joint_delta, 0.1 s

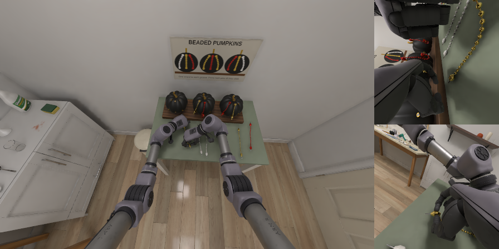R joints 34 -5 51 -141 96 94, 501 -12 857, -21 8 -97, -5 99 9, 1, tips 14 34 108, 22 56 109, 5 45 63, -12 43 56, -28 40 51. L joints 27 -6 53 -133 35 67, 677 39 857, 68 8 -73, -28 95 -16, 11, tips 16 -28 108, 23 -65 110, 5 -43 74, -11 -40 66, -27 -37 60. Torso joints 575. Base. Head 0 60. Camera 227 0 1592, 50 0 -87, 0 -100 0

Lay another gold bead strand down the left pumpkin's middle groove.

R480509534531494428499t502506498i499494497m500500500r500500500l500500500 L494496510491501507501t500500500i500500500m500500500r500500500l500500500 B500500500
